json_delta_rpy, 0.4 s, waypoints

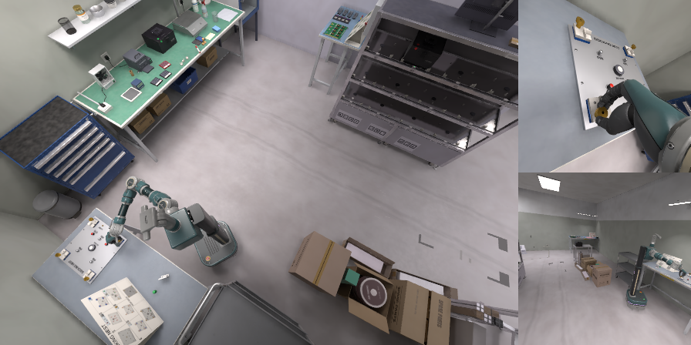R 552 -240 913, 0 0 -100, 99 -15 0, 16, tips 15 30 124, 25 59 125, 9 63 126, -10 43 56, -22 41 51. Base. Camera -263 452 2585, -21 -36 -91, -87 49 1

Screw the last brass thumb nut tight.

{"arm": {"position": {"x": 0.3, "y": -1.6, "z": 1.7}, "rotation": {"roll": -0.1, "pitch": 0.0, "yaw": -11.0}, "grip": 0.00, "thumb": {"thumb_x": 11.7, "thumb_y": 37.8, "thumb_z": -18.0}, "index": {"index_x": -3.7, "index_y": -14.8, "index_z": -6.0}, "middle": {"middle_x": -3.8, "middle_y": -18.3, "middle_z": -9.1}, "ring": {"ring_x": -0.3, "ring_y": -0.5, "ring_z": -0.6}, "little": {"little_x": 0.7, "little_y": -0.7, "little_z": 0.8}}, "base": {"forward": -0.1, "left": 0.0, "turn_left": 0.0}}
